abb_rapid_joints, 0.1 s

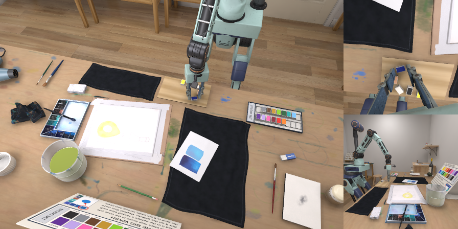R joints 13 38 3 110 -2 32 -30, 482 -84 45, -1 1 -100, 36 -93 -1, 38. Torso joints 327. Base. Camera 1176 5 936, -52 -16 -84, -26 97 -2
MoveAbsJ [12.8,38.0,2.6,110.2,-2.3,32.2,-29.7], vmax, fine, tool0;
g_MoveTo 38.2;
Set_torso [327.3];
Set_base [0.0,0.0,0.0];

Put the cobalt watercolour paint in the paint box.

MoveAbsJ [12.8,39.1,2.5,110.2,-2.3,31.1,-29.6], vmax, fine, tool0;
